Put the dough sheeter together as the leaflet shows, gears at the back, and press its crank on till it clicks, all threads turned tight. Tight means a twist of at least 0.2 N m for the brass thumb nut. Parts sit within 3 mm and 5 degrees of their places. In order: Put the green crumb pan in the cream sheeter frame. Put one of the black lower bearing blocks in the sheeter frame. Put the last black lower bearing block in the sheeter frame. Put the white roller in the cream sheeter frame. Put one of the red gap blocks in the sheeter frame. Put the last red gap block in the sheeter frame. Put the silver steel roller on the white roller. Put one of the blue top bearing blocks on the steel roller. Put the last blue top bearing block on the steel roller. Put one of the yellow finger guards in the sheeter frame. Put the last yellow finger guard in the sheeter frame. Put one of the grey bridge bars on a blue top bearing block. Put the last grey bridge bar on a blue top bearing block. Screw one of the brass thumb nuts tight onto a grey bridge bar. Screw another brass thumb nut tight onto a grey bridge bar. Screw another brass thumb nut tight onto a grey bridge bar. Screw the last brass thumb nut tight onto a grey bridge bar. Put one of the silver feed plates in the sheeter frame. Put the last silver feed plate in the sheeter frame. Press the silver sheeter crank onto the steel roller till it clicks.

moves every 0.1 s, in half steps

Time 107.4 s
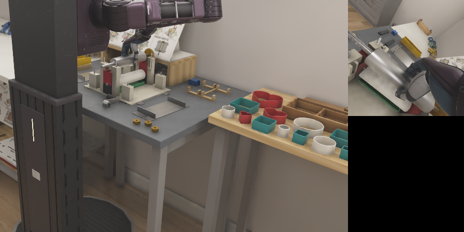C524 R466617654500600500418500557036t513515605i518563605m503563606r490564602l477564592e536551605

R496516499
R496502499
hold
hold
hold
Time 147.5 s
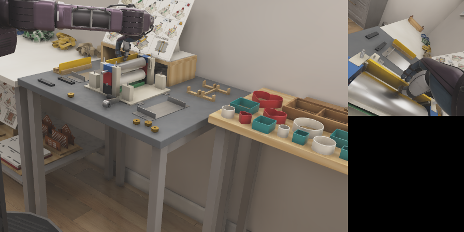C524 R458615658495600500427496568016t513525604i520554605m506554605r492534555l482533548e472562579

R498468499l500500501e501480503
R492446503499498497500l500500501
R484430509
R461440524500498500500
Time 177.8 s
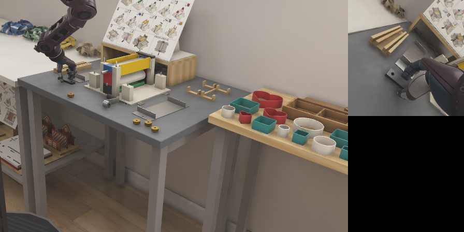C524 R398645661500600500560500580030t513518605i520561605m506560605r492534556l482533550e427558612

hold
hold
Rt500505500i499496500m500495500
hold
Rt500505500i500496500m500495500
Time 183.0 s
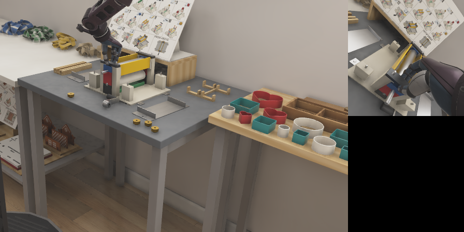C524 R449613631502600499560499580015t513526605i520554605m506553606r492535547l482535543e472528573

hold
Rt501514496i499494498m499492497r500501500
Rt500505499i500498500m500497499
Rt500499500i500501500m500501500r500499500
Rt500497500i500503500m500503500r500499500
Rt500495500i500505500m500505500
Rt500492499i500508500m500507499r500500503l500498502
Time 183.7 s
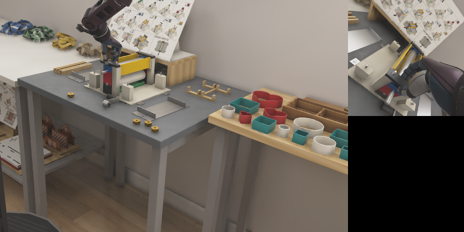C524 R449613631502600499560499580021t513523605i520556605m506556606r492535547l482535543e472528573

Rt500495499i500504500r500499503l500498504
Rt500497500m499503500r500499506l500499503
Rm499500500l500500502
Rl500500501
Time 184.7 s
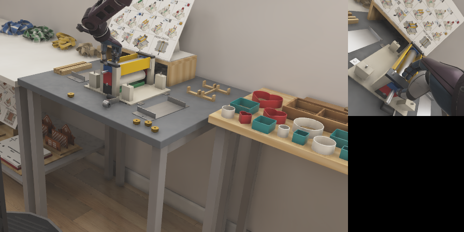C524 R449612631502600499560499580031t513518605i520561605m505561605r492534556l482532550e472528572

R488452498500494500500
R470438489500484500500e507468481
R451452481500474500500
R440488479499468502500
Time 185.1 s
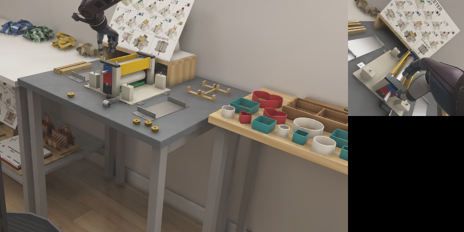C524 R444601629503600499551499586036t512515605i520564605m505564605r492534556l482532550e473523569

R432520476499464502500
R430536475499464502500e494536500
R432542476499464502500
R433544474499464502500
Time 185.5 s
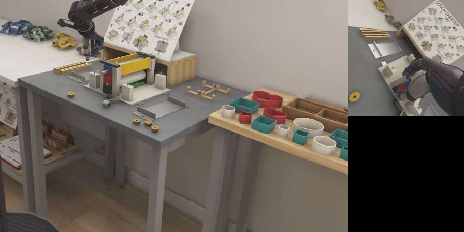C524 R430608624502600499527500596036t512515605i520564605m505564605r492534556l482532550e472529570

R433550474499464502500
R432560476499462502500e484552509
R440572479499468502500e480558507
R453584482501476503500e474560511
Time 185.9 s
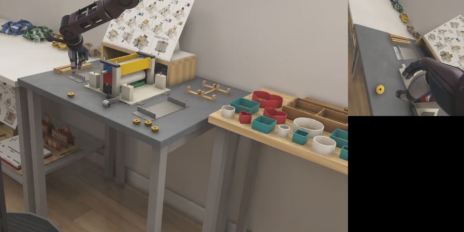C524 R417620619501600499501501600036t512515605i520564605m505564605r492534556l482532550e468539573

R472580489501486503500e476548512
R487562495500492500500
R494536498
R498516499500500500500
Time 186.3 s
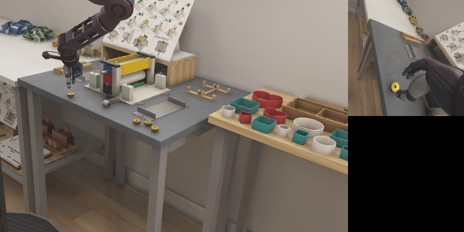C524 R413633617500600499494501600036t512515605i520564605m505564605r492534556l482532550e464547575

hold
R498498499
hold
R498502499
R497520501
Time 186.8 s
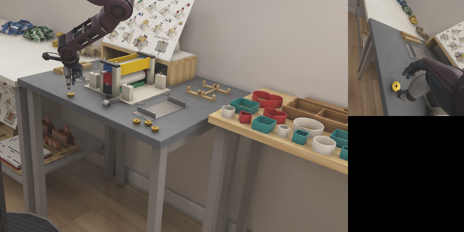C524 R413634617500600499494501600036t512515605i520564605m505564605r492534556l482532550e464548575

R497538501
R499546502
R500542500
R498524499
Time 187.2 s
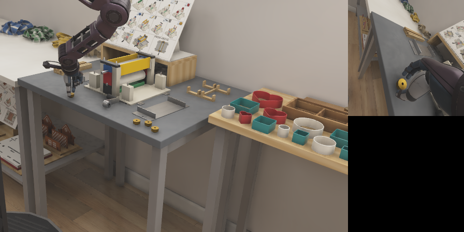C524 R413643617500600499494501600036t512515605i520564605m505564605r492534556l482532550e461553575

hold
R497500501
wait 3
Rt500506500i500496500m500495500
hold
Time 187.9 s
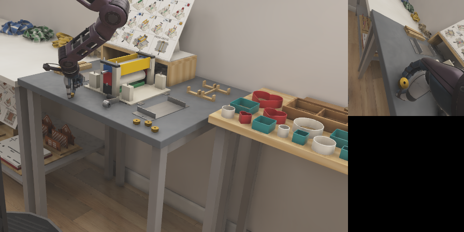C524 R413644617500600500494500600035t513516605i520563605m505563605r492534556l482532550e460554575

Rt500506500i500496500m500495500
Rt500505500i500496500m500495500
Rt500505500i500496500m500495500
Ri500496500m500495500
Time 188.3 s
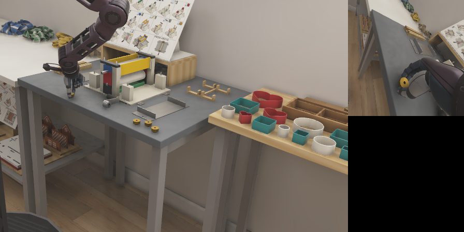C524 R413644617500600500494500600023t513522605i520558605m505557605r492534556l482532550e460554575

Rt500499500i500496500m501500500
Ri500496500m500500499
Ri500495500
Rt500505499i499500500m500498500
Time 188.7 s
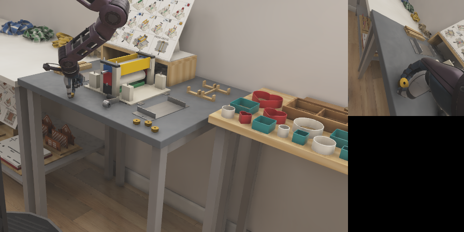C524 R413644617500600500494500600021t512521605i520554605m505556605r492534556l482532550e460554575

Rt501511497i499499499m500496499r500500498l500501499
Rt501509498i499500499l500500498
R498498499i500498499r500500497e502496505
R497480501i500497499m500495498l500500498e507486505
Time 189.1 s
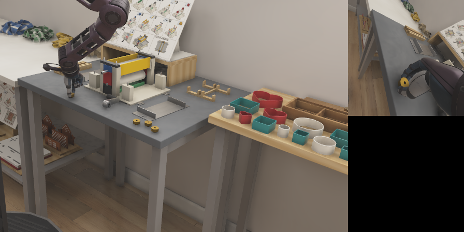C524 R413644617500600499494501600019t513524604i520555605m506556605r492534554l482533549e460554575

R497458501t500508498i500496499r500500498l501500498e515474499
R500430500r500500498e526458493
R500408500r500500498l501501498e532448489
R499398502t500509498r500500498l500500498e533440487
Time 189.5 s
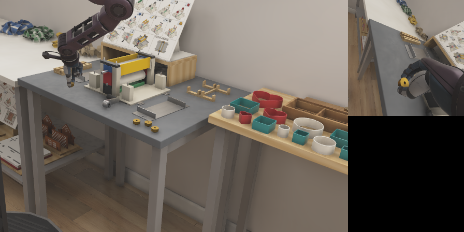C524 R413630617500600500494500600019t513524604i520554605m506556605r492534551l483533546e465546574

R497394501t501510497m499494498r500500498e529440486
R497392501t501512497i499496499r500500498l500500498e526440482
R498398499m499493498e521442485
R498422499i499495499r499501498l500501499
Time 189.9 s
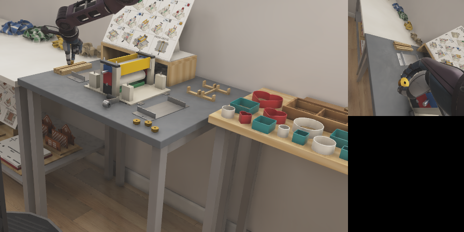C524 R413608617500600500494500600018t513524604i520554605m505556605r492533549l482533544e471533571

R497448501l500501499
R497474501
Rt500508498i499497499m500495498r500501499l500501499
R497498501
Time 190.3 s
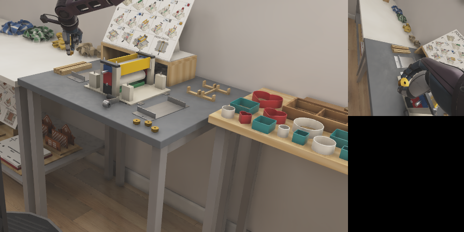C524 R413601617500600499494501600018t513524604i520554605m505555605r491534548l482534543e472529570

Rr500501500
Rt500508498i500497499r500501500
hold
hold
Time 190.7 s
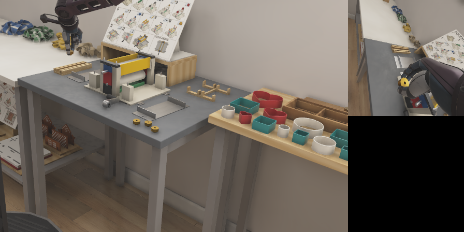C524 R413601617500600499494501600018t513524604i520554605m505556605r492535547l482535543e472529570

R499500502
hold
hold
hold
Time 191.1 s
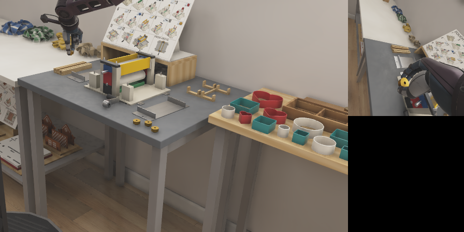C524 R413601618500600499494501600018t513524604i520554605m505556605r492536547l482535543e472529570

B502497500
B508489500
B517478500
B525468500
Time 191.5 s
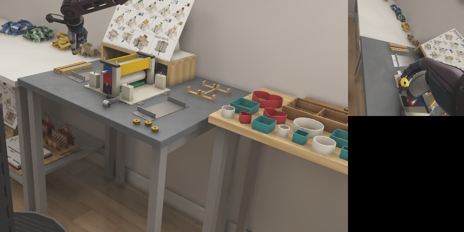C524 R420601619501600500494500600018t513524604i520554605m505556605r492536547l482535543e478529572

R509504505 B530461500
B534456500
B535454500
B534455500
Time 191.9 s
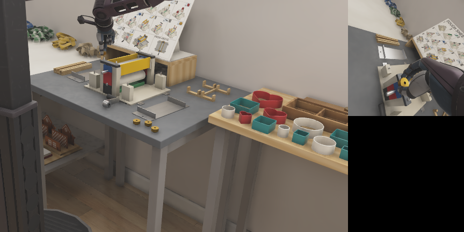C524 R445602627500600499494501600018t513524604i520554605m505556605r492536547l482535543e500529579

B531459500
B526467500
B519476501
B510487501
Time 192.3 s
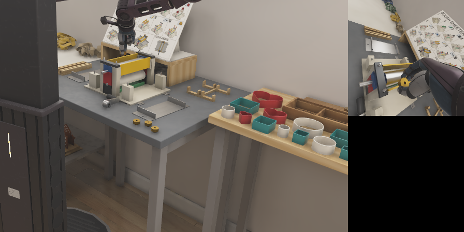C524 R462602632500600499494501600018t513524604i520554605m505556605r492536547l482535543e518530585

hold
hold
hold
hold
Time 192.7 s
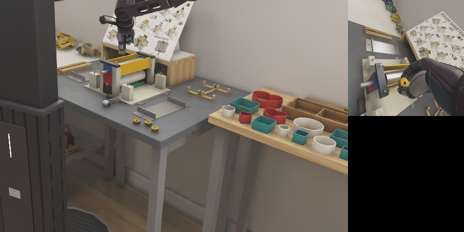C524 R460601632500600500494501600018t513524604i520554605m505556605r492536547l482535543e520530585

hold
Rt499507498m500494497
hold
hold
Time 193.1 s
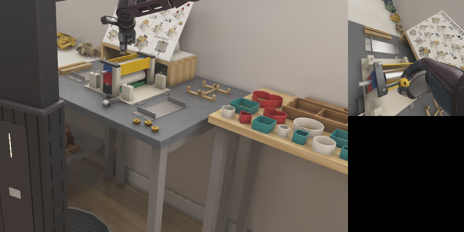C524 R461601632500600499494501600019t512523604i520554605m505555604r492536547l482535543e520529585

hold
hold
R512500518500496500500
R526500538500492500500
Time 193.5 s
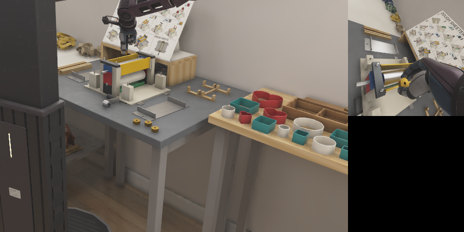C524 R463602634500600499492501600019t512523604i520553605m505555604r492536547l482535543e520529585

R543502561500486500500
R557502580500482500500
R564500591500482500500t501510498
R564500591500482500500t501511497m500494498
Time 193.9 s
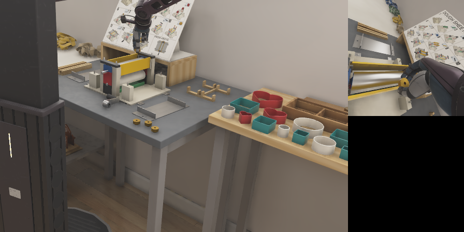C524 R475602651500600499480501598018t512523604i520554605m505555604r492536547l482535543e520522588

R565500592500482500500t501512497i499496499e490470548
R561502586502482501500m500493498e488474549
R544510564503488499500e486492542
R526516538503492499500e489506528
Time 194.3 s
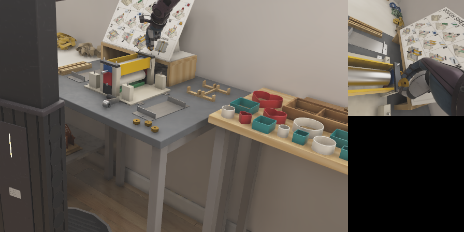C524 R486604667500600499469501595018t512524604i520553605m505555605r492536547l482535543e518517598

R509514514e494506515
Re499504502
Rt500510498i500497500m500494498r500501499
Rt500508499i500498500
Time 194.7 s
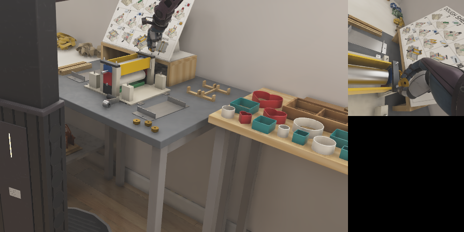C524 R487605668500600500468500595018t512524604i520554605m505555605r492536547l482535543e517518600

Rt500508498
hold
hold
R497500497
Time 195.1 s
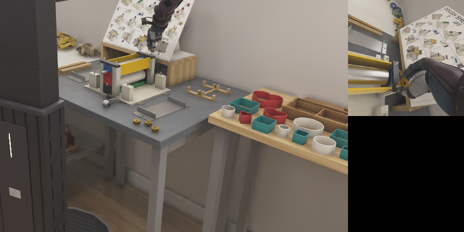C524 R487605668500600500468500595018t512523605i520554605m505555605r492536547l482535543e517518600

R495500496
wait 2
R498498499
hold
R498500499
R498504499
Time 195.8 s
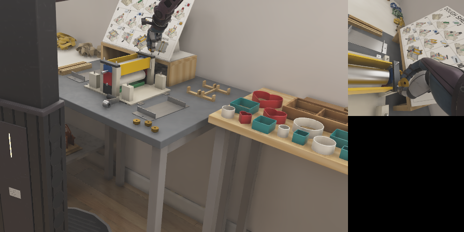C524 R487606667500600500468500595018t512523605i520554605m505555605r492536547l482535543e517519600

R498508499502500501500
R497510501
R498510499
R498508499
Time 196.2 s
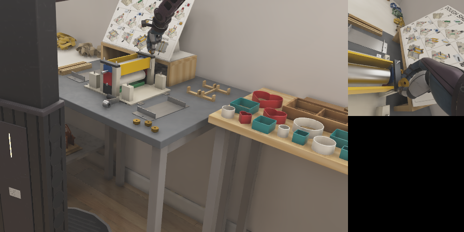C524 R487608668499600501468499595018t512523605i520554605m505555605r492536547l482535543e517521600

R498506499t501508498r500500501
hold
hold
R495500513t501506498m500496498
